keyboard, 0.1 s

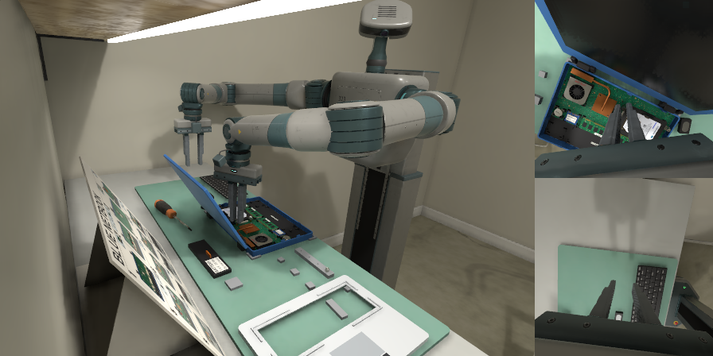R -264 360 1133, 0 100 0, 85 0 53, 38. L -66 420 808, 0 100 0, -93 0 36, 13. Base. Camera 462, 2 34 94, 100 -6 0

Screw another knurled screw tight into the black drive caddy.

L> s1 q12
